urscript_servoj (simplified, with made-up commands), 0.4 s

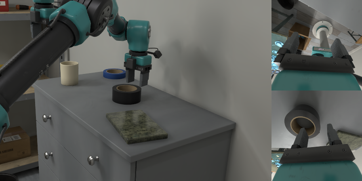R joints -22 64 56 -20 69 31, 780 -6 938, 0 1 -100, -1 -100 -1, 56. L joints -12 19 105 -22 62 24, 558 259 1094, 0 0 -100, 0 -100 0, 94. Camera -162 -776 1299, 73 60 -31, 64 -76 4
right: servoj([-0.3791, 1.1140, 0.9786, -0.3436, 1.2004, 0.5338])
right: rq_move(103)
left: servoj([-0.2080, 0.3349, 1.8406, -0.3908, 1.0749, 0.4146])
left: rq_move(0)

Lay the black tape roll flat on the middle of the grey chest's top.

right: servoj([-0.3733, 1.1273, 0.9995, -0.3528, 1.1692, 0.5434])
